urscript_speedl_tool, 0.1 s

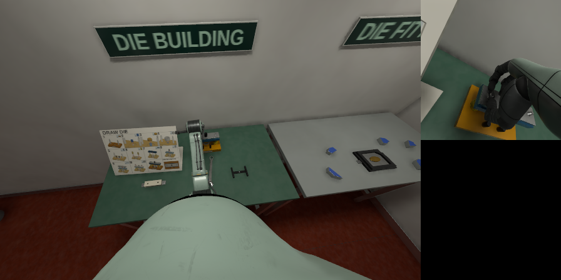R -95 734 597, -1 100 1, 3 0 100, 8, tips 17 37 128, 30 74 130, 8 53 86, -14 50 77. Base. Head -6 52. Camera 846, 0 79 61, 100 0 0

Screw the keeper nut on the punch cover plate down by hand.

speedl(in_tool([0.000, 0.000, 0.000, 0.00, 0.00, 0.00]), a=5)
rq_move(253)
set_thumb([0.004, 0.014, 0.000])
set_index([-0.001, -0.012, -0.004])
set_middle([0.000, 0.000, 0.000])
set_ring([0.000, 0.000, 0.000])
set_base([0.000, 0.000, 0.00])
set_head([0.00, 0.00])
